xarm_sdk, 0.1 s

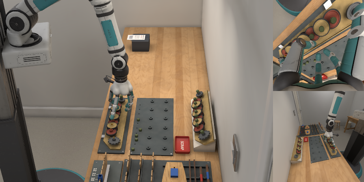R 467 -121 73, -1 0 -100, 97 -25 -1, 32, tips 0 -24 147, 110 -36 131, 14 19 147, -14 20 147, -111 -36 131. Base. Camera 293 -1779 1173, 12 84 -52, 99 -17 -4
arm.set_servo_cartesian([466.9, -121.0, 73.4, -179.7, 0.1, 75.5])
arm.set_gripper_position(173)
arm.move_thumb(0.0, -24.2, 146.9)
arm.move_index(110.5, -35.8, 131.1)
arm.move_middle(13.9, 19.2, 146.9)
arm.move_ring(-14.4, 19.6, 147.2)
arm.move_little(-110.8, -36.1, 131.1)
base.move(0.0, 0.0, 0.0)

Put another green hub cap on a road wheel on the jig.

arm.set_servo_cartesian([510.3, -138.7, 58.0, -179.8, 0.1, 75.5])
arm.set_gripper_position(175)
arm.move_thumb(0.0, -23.7, 146.9)
arm.move_index(112.5, -36.5, 129.6)
arm.move_middle(13.7, 18.8, 146.9)
arm.move_ring(-14.0, 19.6, 147.2)
arm.move_little(-112.5, -36.7, 129.4)
